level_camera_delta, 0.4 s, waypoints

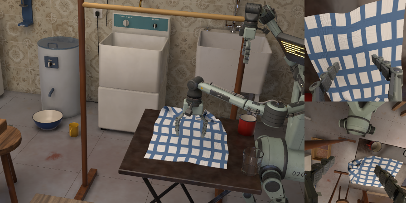R 482 566 1767, 0 100 0, -17 0 -99, 116. L 216 835 1478, 0 100 0, -99 1 12, 99. Camera 1664, 2 42 91, 100 -6 0

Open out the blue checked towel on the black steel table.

R500500500 L498539494500505500500
